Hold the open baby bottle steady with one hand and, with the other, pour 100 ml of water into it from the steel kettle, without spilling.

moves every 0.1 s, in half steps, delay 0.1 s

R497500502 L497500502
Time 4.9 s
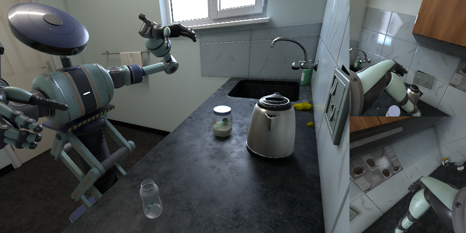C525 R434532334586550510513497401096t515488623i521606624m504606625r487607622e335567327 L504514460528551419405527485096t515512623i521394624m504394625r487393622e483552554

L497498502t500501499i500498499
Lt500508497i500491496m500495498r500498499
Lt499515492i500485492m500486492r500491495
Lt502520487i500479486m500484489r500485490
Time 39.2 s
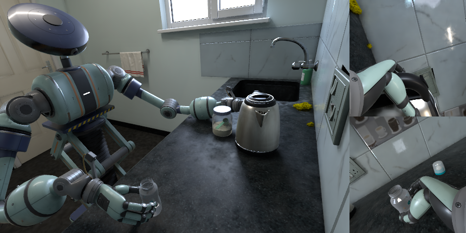C525 R468607345579547539545500411045t515515625i521575626m504575626r488572622e341615351 L581580429497467406401491506056t520528616i522455580m506458570r490463563e479604502

L499470510e518472499
L496452509
L495430508r500499496
L490414503r500499494
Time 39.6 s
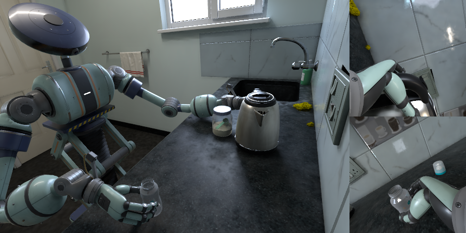C525 R469607345579547539545500411045t516515625i521575626m504575626r488572622e341615351 L582576430497468405401491506056t519527616i521455582m505459571r490463562e480603505

L480398493500502500500r500499493
L465392481503502501500t496499501
L445410463505504501500r501499493
L424434447512504500500t496500500
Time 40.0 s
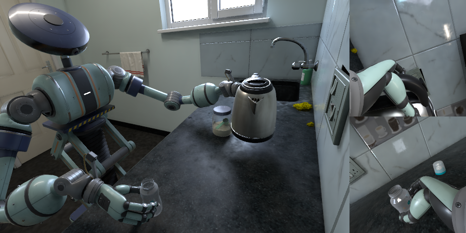C525 R469607345579547539545500411045t516515625i521575626m504575626r488572622e341615351 L578558426495473404400494507053t518525618i521456583m505459571r490464562e484597511

L411454437516506500500r502499493
L408460436515506498500
L410466435515506498500
L410470435517506497500
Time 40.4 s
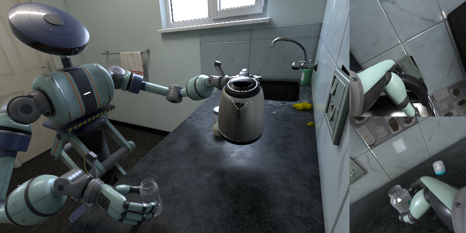C525 R469607345579547539545500411045t516515625i521575626m504575626r488572622e341615351 L558552410490490401401497511052t517525618i521456583m505459571r490464562e488589518

L408472439517506497500
L403480444516506500500
L398488454516506500500
L395498460517506497500e498504469
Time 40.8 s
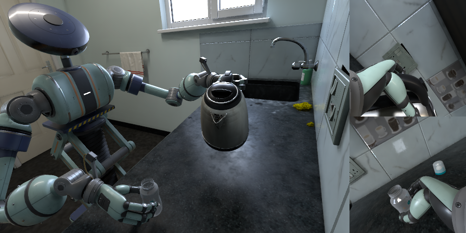C525 R469607345579547539545500411045t516515625i521575626m504575626r488572622e341615351 L539550396486504401401499514054t517526617i521456583m505459571r490464562e487592510

L394506468517506497500
L393510473515506498500
L397512475515506498500
L400512476515506498500
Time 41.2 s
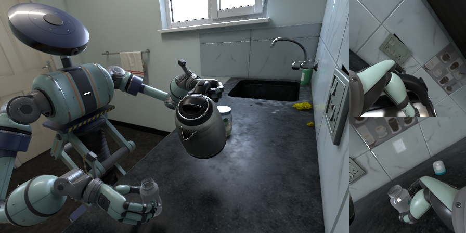C525 R469607345579547539545500411045t516515625i521575626m504575626r488572622e341615351 L520554390483515403402501517054t517526617i521456583m505459571r490464562e486594508

L411508479513504499500
L421508482513504499500
L433506486512504500500e501494474
L443502490509504499500
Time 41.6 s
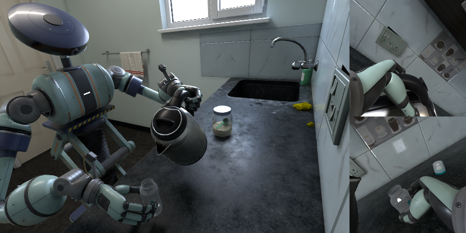C525 R469607345579547539545500411045t516515625i521575626m504575626r488572622e341615351 L502558384481525405402502520054t517527617i521456583m505459571r490464562e484597502

L454500493509504499500
L464498494507502500500
L472496496505502501500
L481496500505500501500
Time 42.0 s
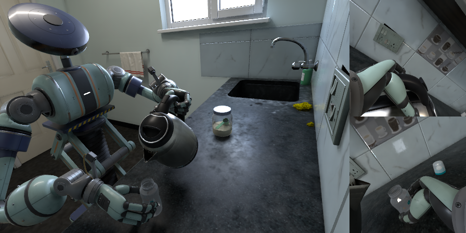C525 R469607345579547539545500411045t516515625i521575626m504575626r488572622e341615351 L493560382479529407403503522054t517527617i521456582m505459571r490464562e483597498

L492494502505500501500
hold
L496492505504500502500
hold
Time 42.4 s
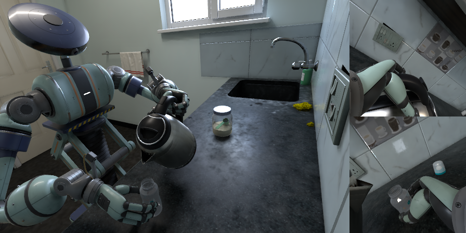C525 R469607345579547539545500411045t516515625i521575626m504575626r488572622e341615351 L492560381480531407403503522054t516527617i521456582m505459571r490464562e483597497

hold
hold
hold
L496492505504500502500
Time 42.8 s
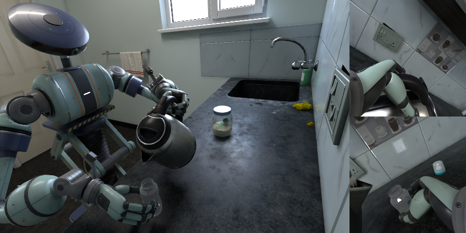C525 R469607345579547539545500411045t516515625i521575626m504575626r488572622e341615351 L492560382480531407403503522054t516527617i521456582m505459571r490464562e483597497

hold
hold
hold
L495492503
